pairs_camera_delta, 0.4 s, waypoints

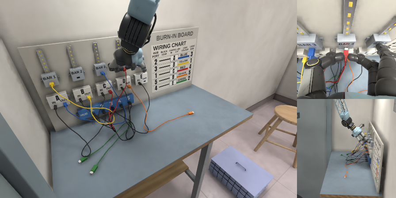R -116 -147 724, -27 23 94, 90 -28 33, 7, tips 0 -17 159, 30 94 177, 0 13 160, -30 94 177. Camera 505, -3 -86 -51

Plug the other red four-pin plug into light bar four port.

position x=+2 y=+0 z=+0 rotation rx=+0.0 ry=-2.2 rz=-1.3 grip=-7 thumb thumb_x=+0 thumb_y=+12 thumb_z=-8 index index_x=+0 index_y=-5 index_z=+1 middle middle_x=+0 middle_y=-18 middle_z=-11 ring ring_x=+0 ring_y=-5 ring_z=+1
